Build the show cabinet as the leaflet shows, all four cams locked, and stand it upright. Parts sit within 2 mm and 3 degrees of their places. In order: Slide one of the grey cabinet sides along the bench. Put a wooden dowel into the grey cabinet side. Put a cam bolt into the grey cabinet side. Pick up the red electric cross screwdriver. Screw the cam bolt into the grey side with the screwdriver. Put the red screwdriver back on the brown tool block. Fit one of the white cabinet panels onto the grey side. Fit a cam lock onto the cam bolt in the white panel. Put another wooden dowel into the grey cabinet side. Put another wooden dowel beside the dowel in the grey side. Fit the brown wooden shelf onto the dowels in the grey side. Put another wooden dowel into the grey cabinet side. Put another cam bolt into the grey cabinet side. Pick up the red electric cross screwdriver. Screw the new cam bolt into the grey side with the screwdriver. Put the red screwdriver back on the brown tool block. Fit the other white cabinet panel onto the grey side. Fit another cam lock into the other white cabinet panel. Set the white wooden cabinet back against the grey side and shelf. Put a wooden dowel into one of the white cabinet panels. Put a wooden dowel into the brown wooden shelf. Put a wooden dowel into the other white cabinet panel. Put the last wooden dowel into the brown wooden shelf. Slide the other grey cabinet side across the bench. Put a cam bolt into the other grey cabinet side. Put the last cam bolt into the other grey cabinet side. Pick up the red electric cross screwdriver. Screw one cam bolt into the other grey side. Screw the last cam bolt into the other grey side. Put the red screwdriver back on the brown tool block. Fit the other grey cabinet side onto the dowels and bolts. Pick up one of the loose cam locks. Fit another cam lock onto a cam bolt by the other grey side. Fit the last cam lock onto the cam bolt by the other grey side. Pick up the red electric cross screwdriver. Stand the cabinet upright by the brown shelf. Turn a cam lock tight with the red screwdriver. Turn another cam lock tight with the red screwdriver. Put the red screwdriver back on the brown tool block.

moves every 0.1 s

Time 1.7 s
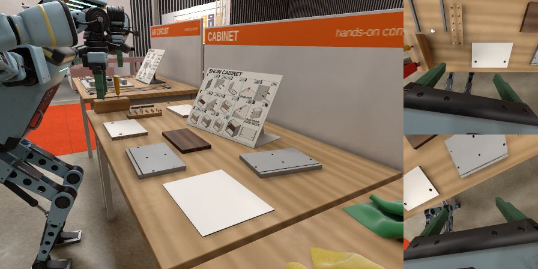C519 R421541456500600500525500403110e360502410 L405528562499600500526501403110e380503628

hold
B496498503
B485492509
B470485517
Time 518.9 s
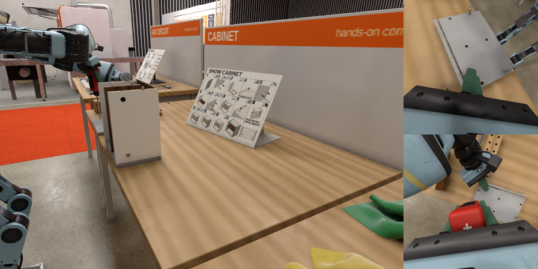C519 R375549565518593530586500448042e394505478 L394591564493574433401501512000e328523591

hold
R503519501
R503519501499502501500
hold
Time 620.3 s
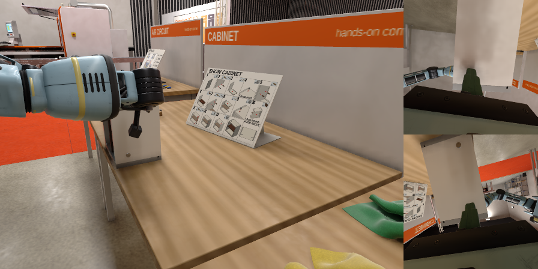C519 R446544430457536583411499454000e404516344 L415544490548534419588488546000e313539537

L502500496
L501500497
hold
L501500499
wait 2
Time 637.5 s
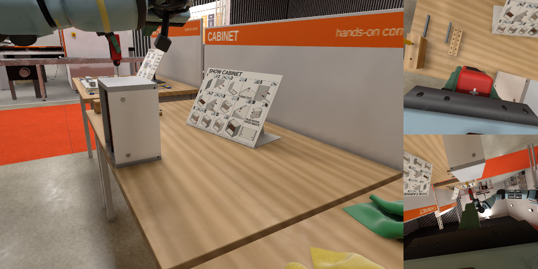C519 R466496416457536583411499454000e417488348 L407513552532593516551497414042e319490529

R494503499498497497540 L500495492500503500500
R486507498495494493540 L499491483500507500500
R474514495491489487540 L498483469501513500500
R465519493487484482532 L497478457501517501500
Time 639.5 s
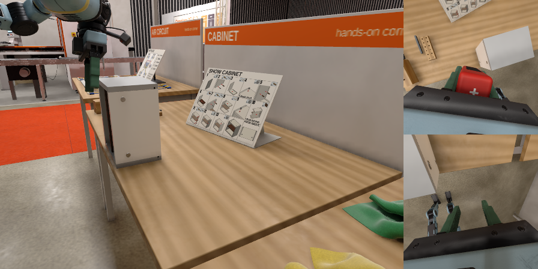C519 R428531418506592461560466427049e418467363 L406493512535594499497500400042e322480529

R491513507486470494500e493494531
R491513509485470494500e491491533
R491514509485470495500e490492534
R491513509485470495500e490498531
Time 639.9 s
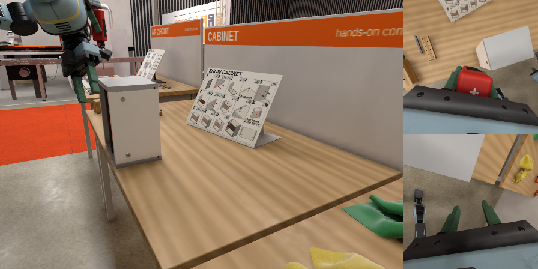C519 R425536421530582452579450464049e414463377 L406493512535594499497500400042e322480529

R492513510484470495500e489503529
R491514511484471495500e487505529
R491513511484471494500e486505529
R491512512483471494500
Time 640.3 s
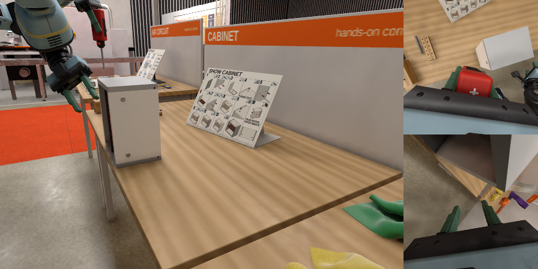C519 R421543426561565455578440519049e408465389 L406493512535594499497500400042e322480529

R490513512482471494500
R490513513482472493500
R490513514482472492500
R490514515482473492500
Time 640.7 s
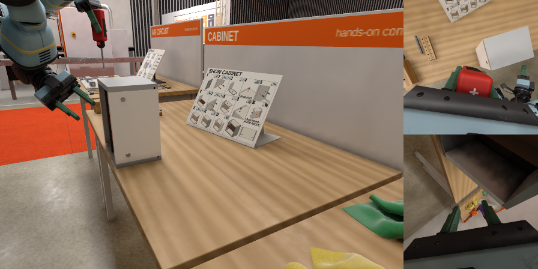C519 R417548431584546471553445564049e401469401 L406493512535594499497500400042e322480529

R491513516482473491500e484519519
R491514517482473490500e490527510
R492514519483473489500e493531505
R495514521483474487500e494531502
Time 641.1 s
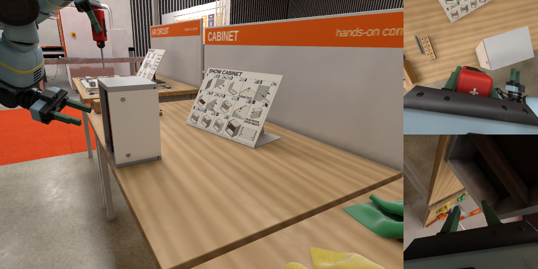C519 R413554439596528498513461591049e395479407 L406493512535594499497500400042e322480529

R500514524484474486500e495530499
R505515528484474485500e499533491
R509515529485476484500e504536483
R510514527487478484500e506534479
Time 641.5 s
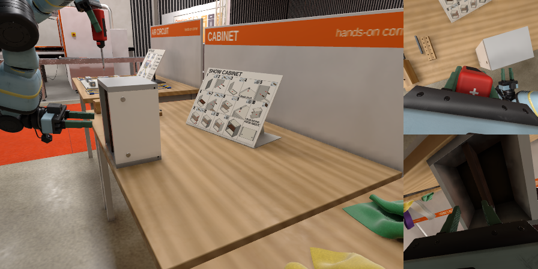C519 R414560451595509529472485595049e395493403 L406493512535594499497500400042e322480529

R508511521490483488500e505524483
R506506514494488492500e503513489
R503503507497494496500e502506494
hold
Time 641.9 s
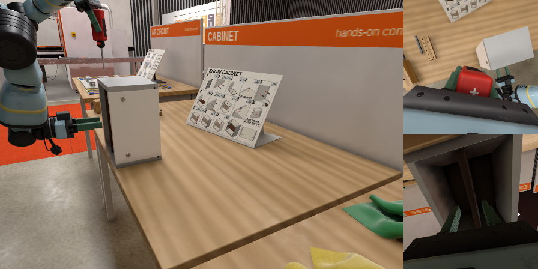C519 R416564457589500546454500589049e396500398 L406493512535594499497500400042e322480529

hold
hold
hold
hold
R508499506501499500500e502502495
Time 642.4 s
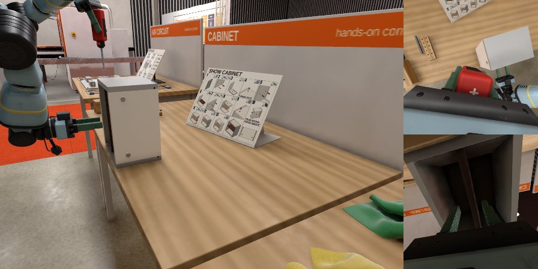C519 R416564457589500546454500589049e396500398 L406493512535594499497500400042e322480529

R518499513e504504491
R527499516e505507488
R531500516e505510486
R533499517500499500500e503511487
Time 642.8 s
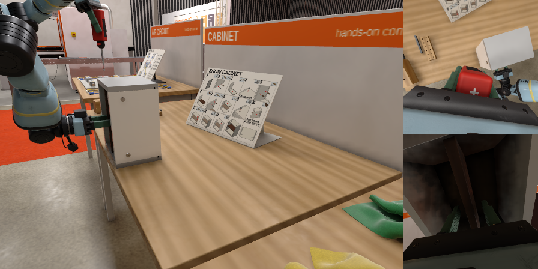C519 R428563465588500547453500588049e398504394 L406493512535594499497500400042e322480529

R532500516e501512489
R525500512e499512491
R516501508e499510493
R509499504e499505496
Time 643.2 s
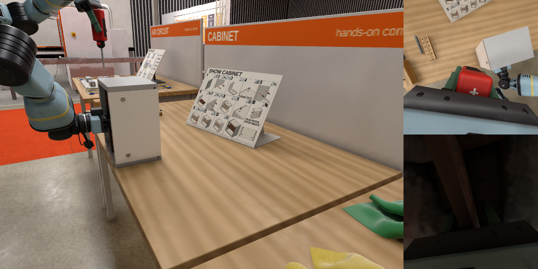C519 R437563470588500547453500588049e398508390 L406493512535594499497500400042e322480529

Re500502499
hold
hold
hold
hold
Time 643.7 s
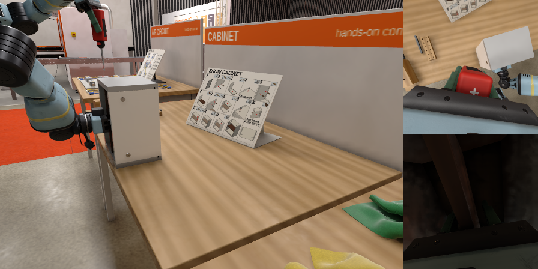C519 R438563470588500547453500588049e398509390 L406493512535594499497500400042e322480529

R500500500500500500460
R500500500500500500460
R500500500500500500460
R499500500500500500469
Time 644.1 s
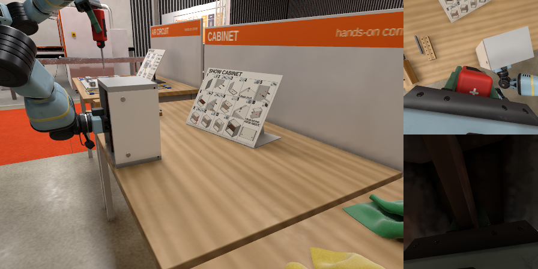C519 R438563470588500547453500588024e398509390 L406493512535594499497500400042e322480529

hold
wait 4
R500496500
R500491500498500499500e505498494
R501482500491500496500e509494490
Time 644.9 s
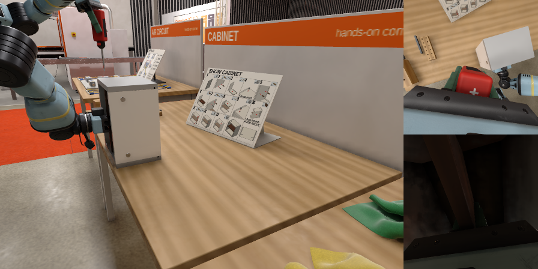C519 R438563470588500547453500588016e398509389 L406493512535594499497500400042e322480529

R502472501483500491500e512488489
R504468502477500486500e511482496
R504470503475499484500e508480502
R504477502474499484500e506487501
